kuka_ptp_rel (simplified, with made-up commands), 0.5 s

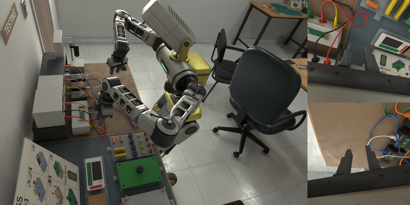R joints 107 49 -100 134 -88 99 -30, 327 -208 152, 11 -27 -96, 92 38 -1, 32. L joints 99 45 -92 110 -96 87 -109, 462 172 167, 25 2 -97, -10 100 0, 26. Torso joints 368. Base. Camera 523 796 902, -32 -65 -69, -94 30 15

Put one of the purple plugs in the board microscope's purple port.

R: PTP_REL {A1 -3.79, A2 -15.05, A3 -0.39, A4 -9.47, A5 8.93, A6 -0.92, A7 40.17}
L: PTP_REL {A1 1.91, A2 26.10, A3 2.48, A4 17.93, A5 1.72, A6 3.69, A7 -2.45}
